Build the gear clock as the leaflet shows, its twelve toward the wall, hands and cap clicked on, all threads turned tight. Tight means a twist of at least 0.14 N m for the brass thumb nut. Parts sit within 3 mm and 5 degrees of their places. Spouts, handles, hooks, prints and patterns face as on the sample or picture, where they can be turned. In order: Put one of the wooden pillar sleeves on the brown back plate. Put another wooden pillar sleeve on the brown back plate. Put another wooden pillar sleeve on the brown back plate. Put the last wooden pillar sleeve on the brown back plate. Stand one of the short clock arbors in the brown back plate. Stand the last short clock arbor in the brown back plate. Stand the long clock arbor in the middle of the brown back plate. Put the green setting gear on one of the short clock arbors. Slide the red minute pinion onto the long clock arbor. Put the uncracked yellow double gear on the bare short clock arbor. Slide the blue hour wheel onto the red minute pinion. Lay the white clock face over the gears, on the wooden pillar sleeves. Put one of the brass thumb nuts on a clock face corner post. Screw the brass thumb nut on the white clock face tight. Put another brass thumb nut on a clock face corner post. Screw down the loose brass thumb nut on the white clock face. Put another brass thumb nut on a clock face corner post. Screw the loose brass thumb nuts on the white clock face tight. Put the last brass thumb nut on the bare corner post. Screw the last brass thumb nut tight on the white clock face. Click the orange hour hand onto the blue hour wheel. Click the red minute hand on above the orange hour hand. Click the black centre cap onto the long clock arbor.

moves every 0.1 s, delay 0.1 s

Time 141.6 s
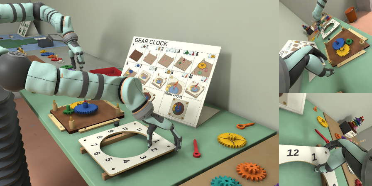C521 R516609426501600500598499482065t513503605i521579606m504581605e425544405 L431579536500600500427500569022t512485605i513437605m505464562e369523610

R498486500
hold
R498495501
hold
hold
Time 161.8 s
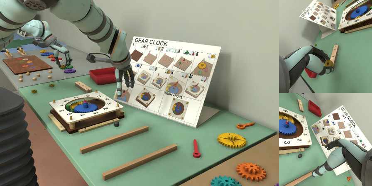C521 R487579465500600500532500595081t513492604i520586605m505586605e454497386 L403586575500600500400500506020t514478605i521446605m506446605e309523587

R496499496 B500497506
R496498497 Lt500491498 B500498505
R497498498500501500500 B500498504
R498498499
R499498499
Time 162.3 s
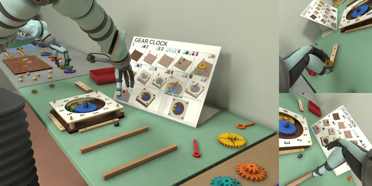C521 R486579465500600500532500595081t513492604i520586605m505586605e455495387 L402586575500600500400500504020t513478605i521446605m506445605e308523585

hold
hold
L509500489
L520502478500499500500
L529504469
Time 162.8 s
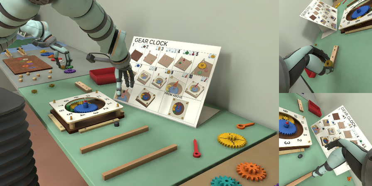C521 R486579465500600500532500595081t513492604i520586605m505586605e455495387 L406587571500600500400500503020t513478605i521446605m506445605e313525585

L535505463500499499500
L536505461500498499500
L536505461
L536505461500498500500
L536505461
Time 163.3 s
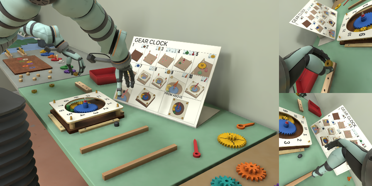C521 R487579465500600500532500595081t513492604i520586605m505586605e455495387 L426590553500600500400500501020t513478605i521446605m506445605e333530582

L535505462500499499500
L535505463500498499500
L531506466
L526507471500499499500
L519508479
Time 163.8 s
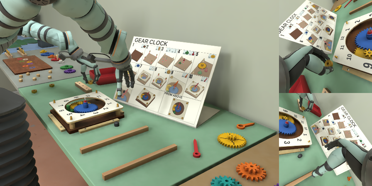C521 R487579465500600500532500595081t513492604i520586605m505586605e455495387 L447595532500600500400500498020t513478605i521446605m506445605e360537568

L511509487
L504505494
hold
hold
Lt502491498i498505499
